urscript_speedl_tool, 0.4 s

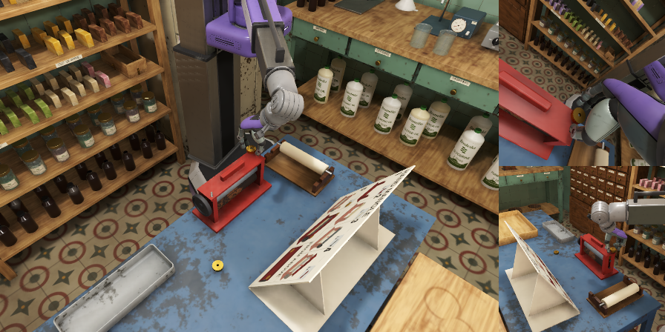R 17 705 756, 3 100 -2, -72 3 69, 37, tips 15 21 122, 24 74 123, 6 74 123, -8 31 78, -18 32 70. Base. Camera 852, 1 72 69, 100 -2 0

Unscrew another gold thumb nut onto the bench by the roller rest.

speedl(in_tool([0.001, -0.001, -0.001, 0.00, 0.01, 0.01]), a=5)
rq_move(166)
set_thumb([0.000, 0.010, 0.000])
set_index([0.000, -0.006, 0.000])
set_middle([0.000, -0.009, 0.000])
set_ring([0.000, 0.000, 0.000])
set_little([0.000, 0.000, 0.000])
set_base([0.000, 0.000, 0.000])
